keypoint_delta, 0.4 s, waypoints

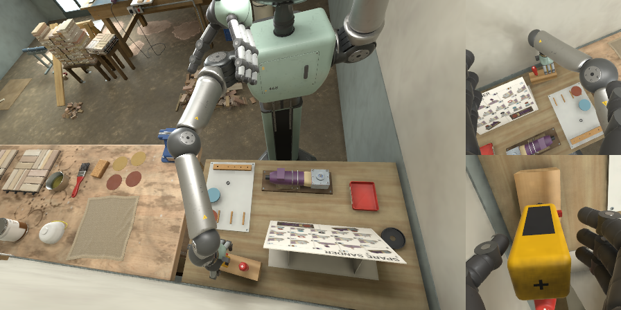R -237 915 80, -1 100 1, 26 0 97, 70, tips 0 -45 145, 23 42 147, 0 42 147, -23 42 147. L -97 313 385, -35 61 -71, -83 15 53, 126, tips 0 76 145, 23 -74 147, 0 -74 147, -23 -74 147. Base. Camera 1087, -18 85 49, 98 21 0

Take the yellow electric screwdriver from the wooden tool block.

R500527500498500495500500504t500500500i500501500m500501500r500501500 L500500500 B500500500
